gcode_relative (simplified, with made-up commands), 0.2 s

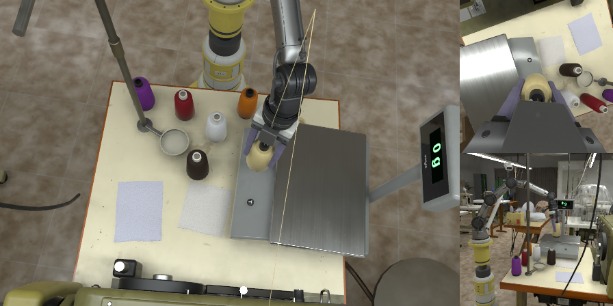R 544 142 211, 24 -10 -97, -35 -94 1, 49. Camera 848 73 1013, -35 0 -94, -14 99 5

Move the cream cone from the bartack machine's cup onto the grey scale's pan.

G91 G1 X17.5 Y41.6 Z2.2 A0.0 B0.0 C-0.5 S39.0
